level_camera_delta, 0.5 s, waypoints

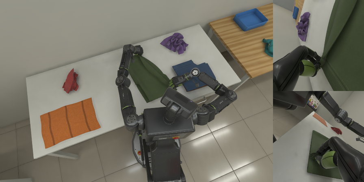R 271 1236 607, -33 93 -13, -90 -35 -25, 0, tips 15 47 121, 18 61 125, 3 59 125, -13 54 122, -27 55 109. L -15 1234 961, -16 90 40, -97 -6 -25, 0, tips 15 -53 118, 24 -61 127, 4 -50 123, -12 -51 122, -27 -52 109. Base. Camera 2066, -2 90 43, 100 2 0

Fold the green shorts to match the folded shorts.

R503501500505499488523t499479503i503504500m501507499r500512500l500512501 L503502501502500493524t500528507i498496499m500485503r500485500l499486501 B500501500
